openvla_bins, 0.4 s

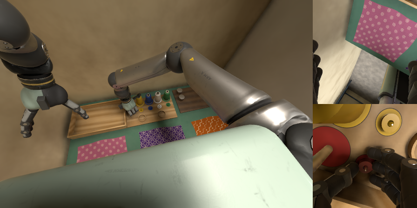R -177 47 737, 0 50 87, 67 64 -36, 18, tips 0 -18 144, 23 12 145, 0 18 146, -23 13 145. L -336 59 362, -22 76 60, 82 -18 54, 126, tips 0 76 145, 23 -74 147, 0 -74 147, -23 -74 147. Base. Head -12 60. Camera 1491, 0 -50 -87

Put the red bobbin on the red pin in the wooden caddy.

128 128 128 128 128 128 58 128 123 127 128 132 128 128 133 128 128 132 128 128 128 128 128 128 128 255 128 128 128 128 128 128 128 128 128 128 128 128 128 128 128 128 128
